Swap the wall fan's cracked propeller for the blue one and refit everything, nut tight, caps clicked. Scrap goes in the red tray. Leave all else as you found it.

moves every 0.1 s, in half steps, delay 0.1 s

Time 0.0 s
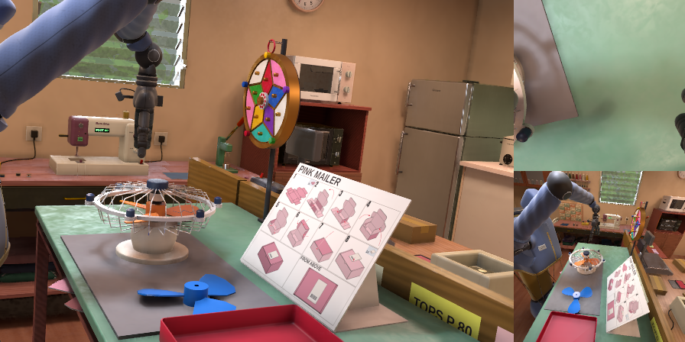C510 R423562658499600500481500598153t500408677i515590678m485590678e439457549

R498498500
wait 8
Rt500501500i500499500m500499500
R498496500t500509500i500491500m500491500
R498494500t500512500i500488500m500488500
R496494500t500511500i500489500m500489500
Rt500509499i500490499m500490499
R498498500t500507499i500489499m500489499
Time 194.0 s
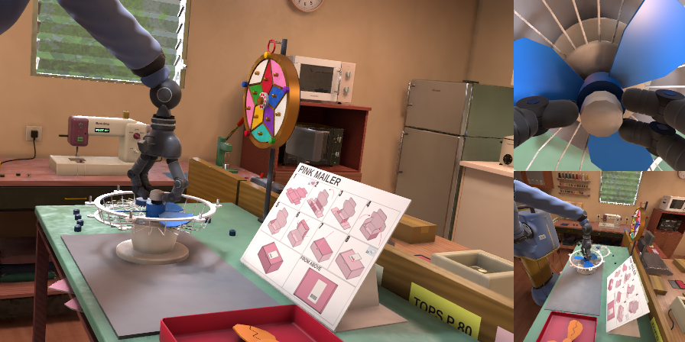C510 R448585594499600500410499543036t500470659i515528660m485528661e403459500

R498498504500400498500
R498496504500398498500e483478519
R498496504500398500500
R496498502500398500500e482478521
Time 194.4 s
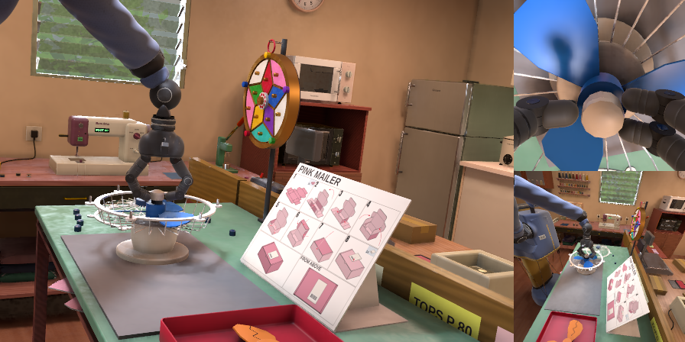C510 R448585595500600500405500470036t500470659i515528660m485528661e399454504

R496498502500398500500
R496496502500398500500e480478521
R496498504500398500500
R496496504500398500500e480478523
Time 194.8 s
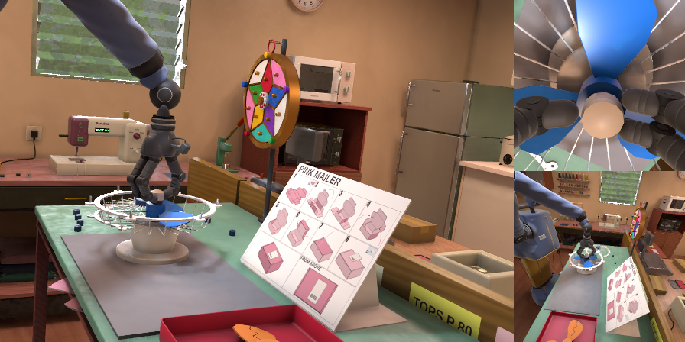C510 R447585595500600500451500413036t500470659i515528660m485528661e395449508

R496498500500398500500
R494498500500398500500e478478524
R494498502500398500500
R496496502500398500500
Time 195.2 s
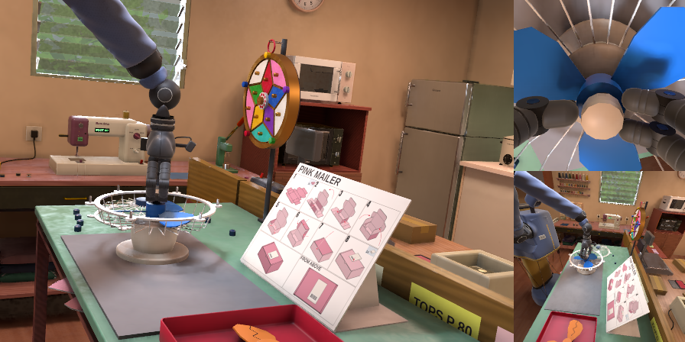C510 R447586595500600500533500405036t500470659i515528660m485528661e388442515

R498496500500408500500e498498504
R498498500500422500500t500502500i500498500m500498500e524522476
R498500500500446500500t500505500i500495500m500494500e535532466
R498498500500474500500i500495500e528526474
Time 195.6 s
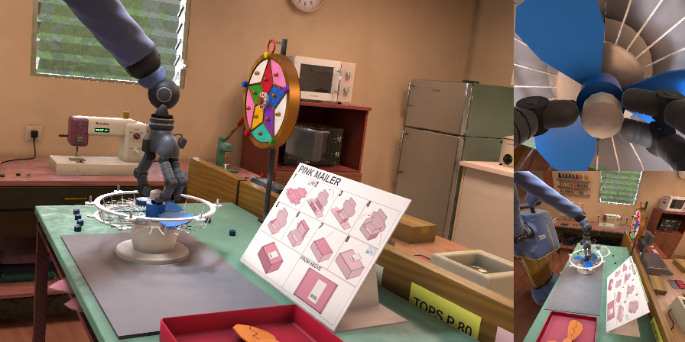C510 R447585595500600500579500439035t500471659i515528660m485528661e388443514

R496496504500508500500t500504500i500495500m500494500e536536469
R496496504500540500500t500498500i500495500m500494500e541542465
R500498502500570500500t500498499i500499499m500498498
R498498504500592500500t500501498i500497498m500496497
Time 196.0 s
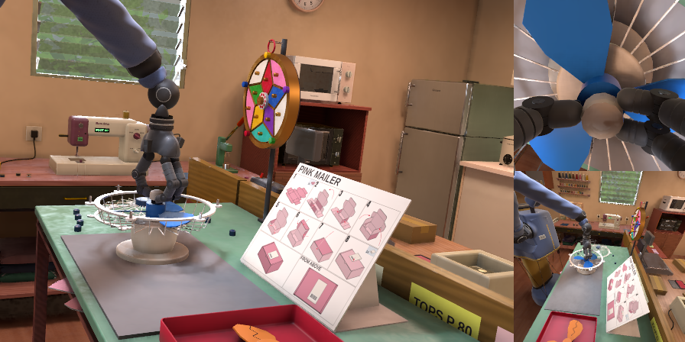C510 R447585595500600500574500433027t500473659i515523661m485523661e396451505

R498498504500602500500t500506497i500497498m500495497
R498496504498604500500t500507497i500495497m500493497e523528486
R498496504498604500500t500507497i500494497m500492497
R498496504500602500500i500494498e521524488
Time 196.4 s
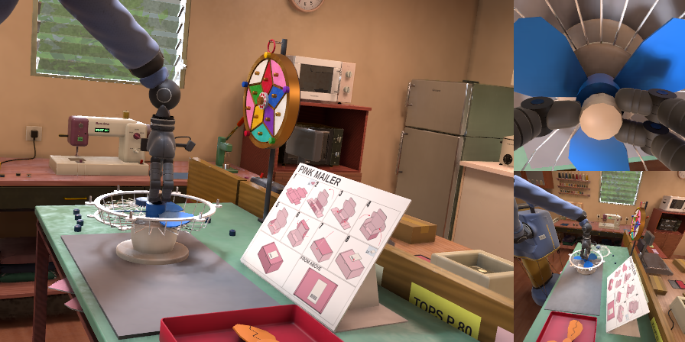C510 R447586595500600500519500402026t500475658i515522660m485523660e400455502

R500496502500602498500t500506498
R500496502500604498500i500494498
R500496502500604500500e521528488
R500496502500600500500
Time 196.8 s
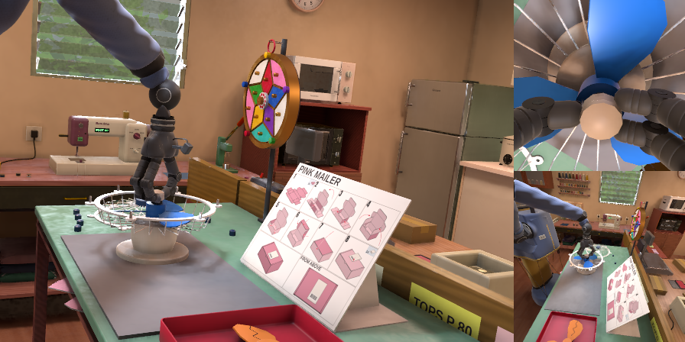C510 R447586594500600500439500421025t500475658i515522660m485523660e405462498

R500496502498598500500
R500496502500598500500e517526491
R498496502500600500500
R498496502500598500500
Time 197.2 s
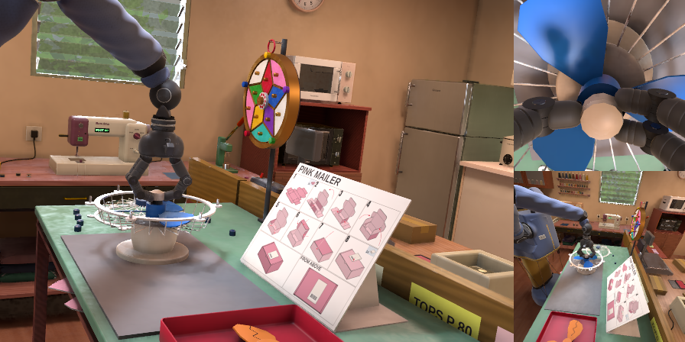C510 R448586594500600500402500482025t500475658i515522660m485523660e408467496

R500496502500598500500e517522493
R500496502498598500500
R498496502498598500500
R498496502500598500500e513522491
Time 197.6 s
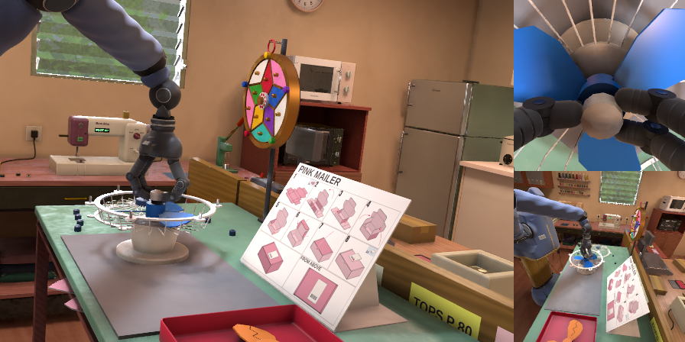C510 R447586594500600500410500543025t500475658i515522660m485523660e411470494

R498496502500598498500
R498496502500600498500
R498496502500600500500e513522493
R498496502500598500500
